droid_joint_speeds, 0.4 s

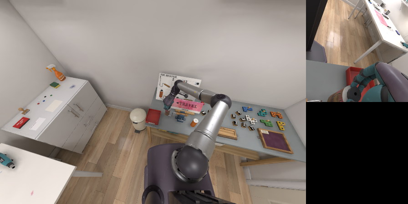R joints 39 90 65 69 135 -81 63, 529 0 156, 1 0 -100, -70 72 -1, 20, tips 19 28 124, 24 64 126, 6 63 125, -10 41 57, -21 40 52. Torso joints 886. Camera 17 151 962, 58 -1 -81, -2 -100 0

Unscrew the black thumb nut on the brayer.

[-0.48, -0.08, -0.16, -0.07, -0.60, -0.57, -1.44, 0.94, 0.000, 0.000, 0.000, 0.000, 0.000, 0.000, 0.000, 0.000, 0.000, 0.001, 0.004, -0.002, -0.002, 0.004, -0.004, 0.000]
